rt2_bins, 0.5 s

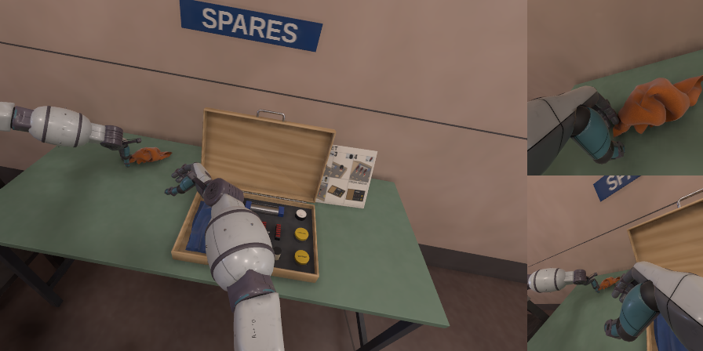R 689 -59 308, -35 74 -57, 90 43 0, 49, tips 21 24 153, 30 93 154, 6 93 154. L 837 472 27, 0 -1 -100, -51 -86 1, 39, tips 21 -29 153, 29 -88 155, 6 -88 155. Base. Camera 296 -562 928, 67 31 -67, 52 -84 13

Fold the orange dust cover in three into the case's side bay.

0 128 128 128 128 128 128 150 128 128 128 128 128 128 128 128 128 128 128 124 128 128 128 172 128 128 128 128 128 128 128 128 128 128 128 128
